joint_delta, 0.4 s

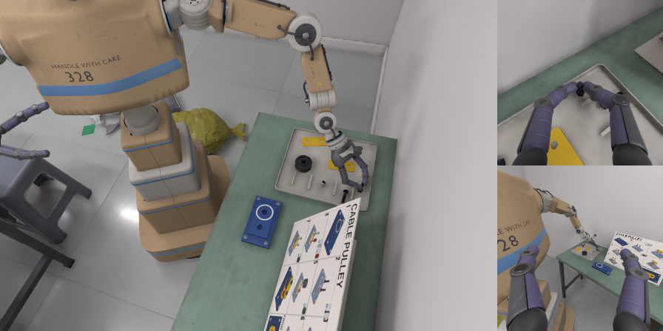R joints 37 46 -10 122 -62 39 160, 301 -115 441, -13 99 -7, 99 13 0, 126, tips 0 -74 146, 0 74 147. L joints 63 71 -129 72 16 -21 -148, 417 672 44, 68 36 -64, 46 -89 0, 5, tips 0 11 146, 0 -10 146. Torso joints 539. Base. Camera 863 291 993, -54 4 -84, 20 98 -8

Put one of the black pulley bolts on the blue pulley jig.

L569561517633448438439495t500485493i500522489 B500500500
